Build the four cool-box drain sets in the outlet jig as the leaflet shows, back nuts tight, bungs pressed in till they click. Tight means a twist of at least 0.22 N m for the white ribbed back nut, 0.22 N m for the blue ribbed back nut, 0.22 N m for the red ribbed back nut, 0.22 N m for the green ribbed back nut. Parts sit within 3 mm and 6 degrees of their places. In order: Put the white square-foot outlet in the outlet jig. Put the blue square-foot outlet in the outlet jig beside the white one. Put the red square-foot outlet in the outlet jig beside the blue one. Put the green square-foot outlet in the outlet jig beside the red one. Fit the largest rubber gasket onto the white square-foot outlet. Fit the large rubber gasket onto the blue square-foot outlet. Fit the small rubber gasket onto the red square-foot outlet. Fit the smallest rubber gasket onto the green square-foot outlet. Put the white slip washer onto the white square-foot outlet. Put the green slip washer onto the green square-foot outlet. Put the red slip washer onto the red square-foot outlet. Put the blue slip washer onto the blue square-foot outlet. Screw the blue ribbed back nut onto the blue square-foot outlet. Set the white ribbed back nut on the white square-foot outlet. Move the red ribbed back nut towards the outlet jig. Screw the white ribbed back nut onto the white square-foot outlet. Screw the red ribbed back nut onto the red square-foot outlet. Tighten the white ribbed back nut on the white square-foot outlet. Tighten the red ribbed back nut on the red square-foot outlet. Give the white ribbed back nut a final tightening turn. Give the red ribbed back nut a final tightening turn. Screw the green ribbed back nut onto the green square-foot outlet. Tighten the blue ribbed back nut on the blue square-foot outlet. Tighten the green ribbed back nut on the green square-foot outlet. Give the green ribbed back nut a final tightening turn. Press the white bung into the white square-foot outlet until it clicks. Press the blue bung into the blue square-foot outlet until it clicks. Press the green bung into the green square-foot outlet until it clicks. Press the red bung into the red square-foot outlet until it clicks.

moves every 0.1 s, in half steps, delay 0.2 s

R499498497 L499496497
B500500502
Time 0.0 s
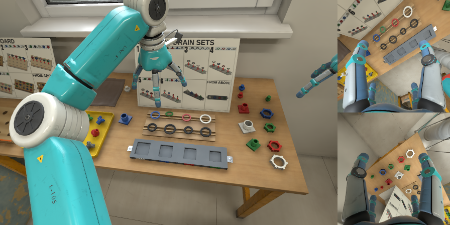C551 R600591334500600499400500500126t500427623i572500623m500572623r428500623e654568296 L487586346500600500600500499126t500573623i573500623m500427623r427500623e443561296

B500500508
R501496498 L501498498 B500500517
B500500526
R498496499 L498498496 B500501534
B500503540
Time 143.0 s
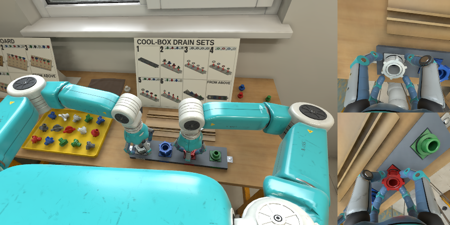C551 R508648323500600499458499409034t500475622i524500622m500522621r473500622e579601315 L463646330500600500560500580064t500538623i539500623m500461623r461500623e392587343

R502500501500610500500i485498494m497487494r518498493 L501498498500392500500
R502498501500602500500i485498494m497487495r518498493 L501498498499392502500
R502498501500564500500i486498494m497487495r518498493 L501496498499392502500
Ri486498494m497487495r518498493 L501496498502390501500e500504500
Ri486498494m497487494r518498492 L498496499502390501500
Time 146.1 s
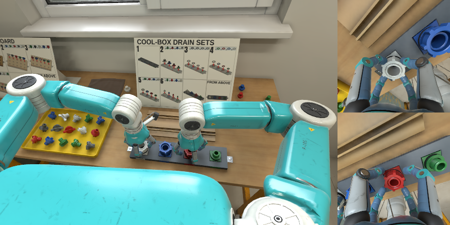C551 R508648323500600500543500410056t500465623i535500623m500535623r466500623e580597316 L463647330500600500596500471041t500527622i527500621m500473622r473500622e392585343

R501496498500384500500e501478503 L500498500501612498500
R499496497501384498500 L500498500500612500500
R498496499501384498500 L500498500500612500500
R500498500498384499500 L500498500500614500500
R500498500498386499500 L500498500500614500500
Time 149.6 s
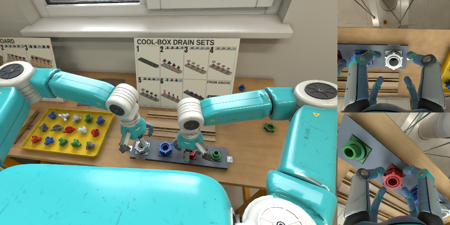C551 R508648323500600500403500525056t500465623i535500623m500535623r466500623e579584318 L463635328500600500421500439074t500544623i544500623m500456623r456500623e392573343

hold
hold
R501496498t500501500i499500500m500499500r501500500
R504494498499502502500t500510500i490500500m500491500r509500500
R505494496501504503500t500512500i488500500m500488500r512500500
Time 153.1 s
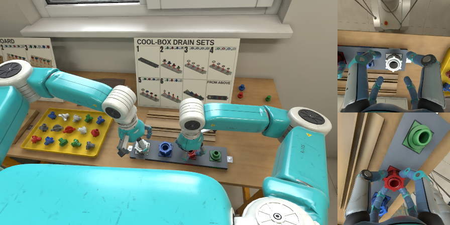C551 R508649323499600499449499414037t500474622i524500622m500524622r476500622e580603314 L462635326500600500422500437074t500544623i543500623m500456623r456500623e392573343

R502498497500538500500i484496493m502488495r514496494
R502500497500536500500i484496493m502488495r515496494
R502500497500528500500i484496494m502488496r516496494
R501498496498518499500t500507497i484500494m500484494r519500493
R498498496498514499500t500505498m500482493r520500492
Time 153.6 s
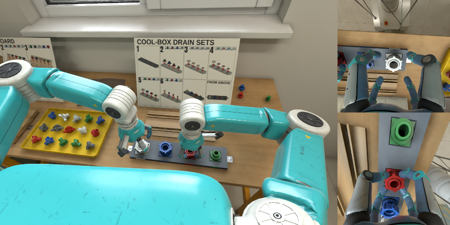C551 R509649323500600500425500434033t500480620i524500621m500526622r473500622e580605313 L463635326500600500422500437074t500544623i543500623m500456623r456500623e392573343

R499498497500498500500
Ri485500493
hold
hold
Rr520501492
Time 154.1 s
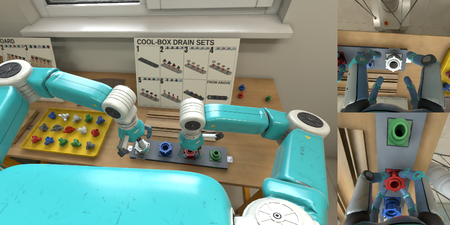C551 R509649323500600500424500435033t500479620i523500622m500526622r473500622e579605313 L463635326500600500422500437074t500544623i543500623m500456623r456500623e392573343

R501498498500500500500t500504498i489501495m500487495r515501494 Lt500496500i496500500m500504500r504500500
R501498498500494500500t500501500i496500499m500495499r505500499 Lt500495500i495500500m500505500r505500500
R499496497500488500500t500499500i501500500m500501500r499500500 Lt500495500i495500500m500505500r505500500
Rt500498500i502500500m500502500r498500500 Lt500498500
Rt500497500i503500500m500503500r497500500 L501498498500492500500t500493499i490500498m500511498r511500498
Rt500496500i504500500m500504500r496500500 L508498498500456500500t500497499i496500499m500504499r504500499
R501494498t500485502i514500501m500513501r490500500 L516498498500416500500t500500501i501500500m500499500r499500500
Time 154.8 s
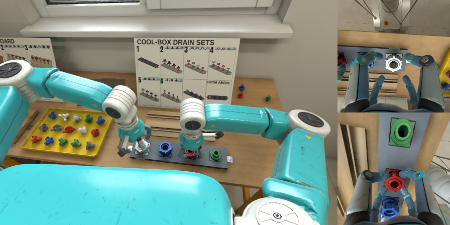C551 R509649323500600500428499431037t500478621i525500622m500528622r470500623e580605313 L463635326500600500423500437064t500539623i538500623m500461623r461500623e392573343

R501486498t500484502i517500501m500513501r492500500e502486504 L517496499500396500500t500503501i504500501m500496501r496500501
R500474500t500488502i512500501m500508501r494500500e502470508 L517496499500392500500
R498464499i505500500e500460512 L517496499499394502500
R503458499500494500500e503458509 L519498500500394500500
R527464506500470500500i499500500r499500500e525466490 L520498499500392500500
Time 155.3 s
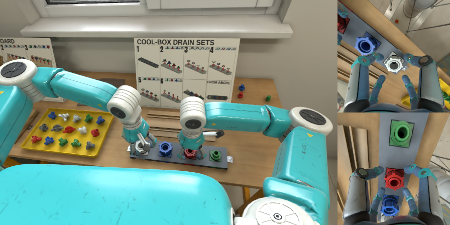C551 R509645323500600500428500431065t500461623i540500623m500540623r462500623e580599315 L467635326500600500494500400061t500538623i537500623m500463623r463500623e397573343

R552476515500444500500 L518496498500394500500
R575488520500424500500 L519496500500396500500
R586494525501412498500 L517498499500398500500
R588498526501406498500 L517498499500398500500e518490498
R590500527500406500500 L518496498500398500500
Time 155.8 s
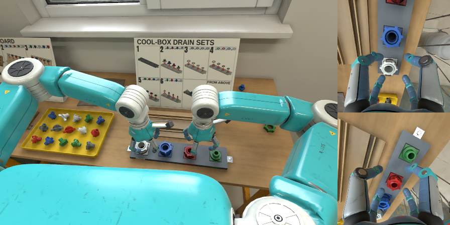C551 R522639327500600500466500406066t500461623i540500623m500540623r461500623e593591305 L472636326500600500581500441062t500538623i537500623m500463623r463500623e402572342

R592502527500406500500 L518496498500398500500
R591502526501404498500 L517498499500398500500
R588500526501404498500 L517498499500398500500
R591500526501406498500 L517498499500398500500
R591500526501406498500 L517498499500398500500
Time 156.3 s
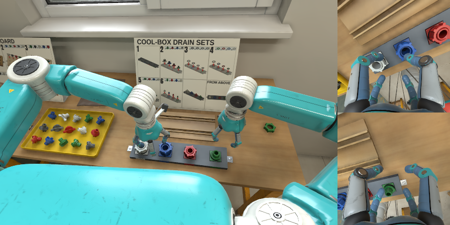C551 R546640335499600500551500414066t500461623i540500623m500540623r461500623e604585289 L477636326500600500595500533062t500538623i537500623m500463623r463500623e407571342

R590500527499406497500 L517498499500398500500
R590500527498404499500 L517498499498398499500
R590502527500404500500 L517500499498398499500
R588506526501406498500 L517502499499398502500
R585512524501408498500 L516502498499396502500e520488494
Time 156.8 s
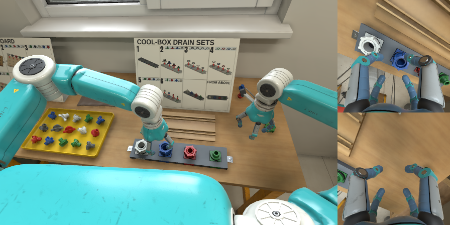C551 R572642343500600500599500486066t500461623i540500623m500540623r461500623e608581280 L482636326501600500527500596062t500538623i537500623m500463623r463500623e411570341

R571520520500418500500 L514504500500394500500
R546530513500434500500 L513508499500392500500
R524528506501456498500 L510508499500412500500
R509512501501480498500 L503502499500456500500
L499496497500488500500
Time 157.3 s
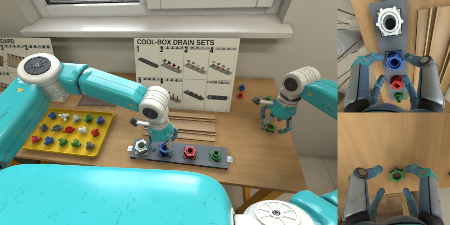C551 R590648348499600500583501555066t500461623i540500623m500540623r461500623e609583279 L486639326500600500435500576062t500538623i537500623m500463623r463500623e416569340

L499496497
hold
R499500502500496500500t500505500i495500500m500495500r505500500 L500502500500490500500
R499510504500492500500 L500512500500470500500
R498520506500490500500t500505500i495500500m500495500 L501520498502462501500
